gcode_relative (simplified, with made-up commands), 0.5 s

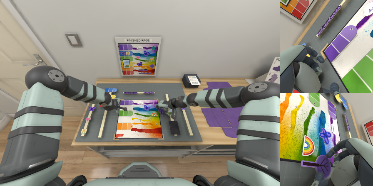R 501 -154 43, -1 -1 -100, 58 82 -1, 22, tips 13 15 91, 14 63 92, 5 38 53, -8 36 48. L 531 154 43, -2 -1 -100, -100 0 2, 31, tips 12 -9 91, 13 -70 91, 5 -36 62, -9 -34 56. Base. Head 0 50. Camera 132 -1 682, 64 0 -77, 0 -100 0

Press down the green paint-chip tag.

T1 G91 G1 X-71.3 Y36.2 Z-15.7 A0.0 B0.0 C0.0 S7.0
T2 G91 G1 X88.8 Y77.7 Z-0.4 A0.0 B-1.3 C0.3 S31.9
